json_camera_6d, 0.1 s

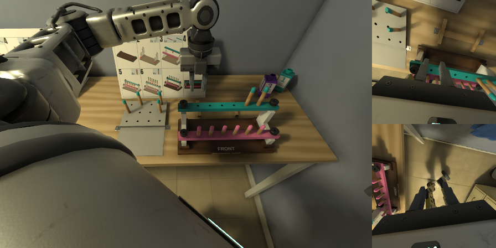R 334 131 224, 0 61 79, 42 72 -55, 42. L 39 -126 479, 0 60 80, 100 -2 1, 27. Base. Head 37 53. Camera 489, 0 -61 -79
{"right": {"position": [0.334, 0.131, 0.224], "rotation": [0.907, -0.335, 0.255, 0.421, 0.720, -0.551], "gripper": 0.042}, "left": {"position": [0.039, -0.126, 0.479], "rotation": [-0.020, -0.800, 0.600, 1.000, -0.019, 0.008], "gripper": 0.027}, "base": [0.000, 0.000, 0.000], "head": [0.645, 0.918]}

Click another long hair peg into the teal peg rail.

{"right": {"position": [0.334, 0.131, 0.224], "rotation": [0.907, -0.335, 0.255, 0.421, 0.720, -0.552], "gripper": 0.042}, "left": {"position": [-0.011, -0.126, 0.502], "rotation": [-0.020, -0.798, 0.602, 1.000, -0.017, 0.011], "gripper": 0.027}, "base": [0.000, 0.000, 0.000], "head": [0.645, 0.918]}
